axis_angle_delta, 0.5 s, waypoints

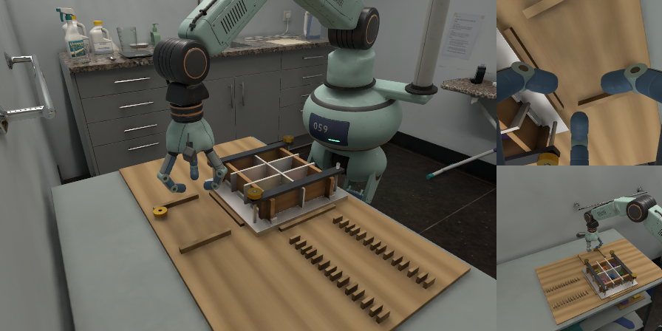R 635 23 98, -1 1 -100, 38 -92 -1, 43, tips 0 -29 133, 25 15 133, -25 15 133. Base. Camera 975 500 446, -64 -61 -46, -69 73 -1

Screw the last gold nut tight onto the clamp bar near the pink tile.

position: 3.5 -5.7 -3.2; rotation: 0.00 -0.01 1.00 46.9; gripper: 4.2; thumb: 0.0 0.0 0.0; index: 0.1 0.0 0.0; middle: -0.1 0.1 0.0
base: 0.0 0.0 0.0
